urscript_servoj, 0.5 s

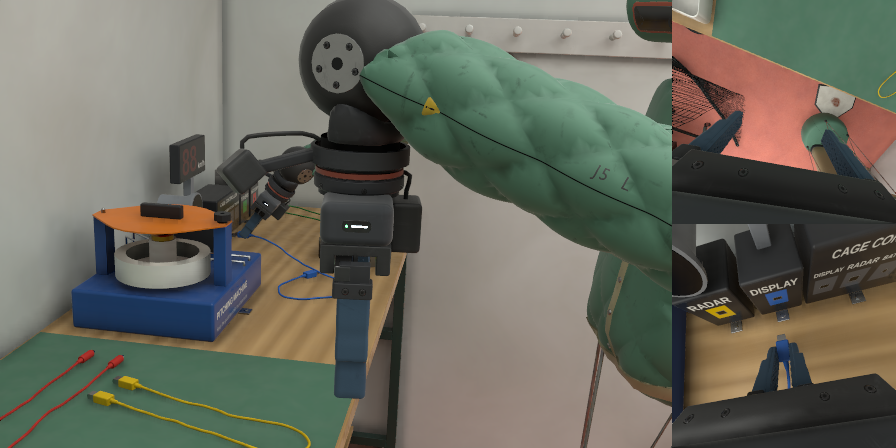R joints 108 73 -123 99 -115 45 48, 835 -603 59, 58 -9 -81, -15 -99 0, 16. L joints -30 92 53 111 99 -110 24, 562 628 332, 0 0 -100, 0 -100 0, 110. Torso joints 608. Base. Camera 557 1166 572, 4 -96 -26, -100 -5 3
servoj([1.8773, 1.2684, -2.1499, 1.7294, -2.0008, 0.7826, 0.8332]) # right
rq_move(219) # right
servoj([-0.5311, 1.5995, 0.9212, 1.9373, 1.7359, -1.9194, 0.4184]) # left
rq_move(0) # left
set_torso([0.608])
set_base([0.000, 0.000, 0.0000])

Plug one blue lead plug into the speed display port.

servoj([1.8544, 1.2379, -2.1408, 1.6784, -1.9735, 0.7540, 0.8015]) # right
rq_move(255) # right
servoj([-0.5298, 1.5975, 0.9223, 1.9390, 1.7356, -1.9213, 0.4189]) # left
set_base([0.000, 0.000, -0.0009])
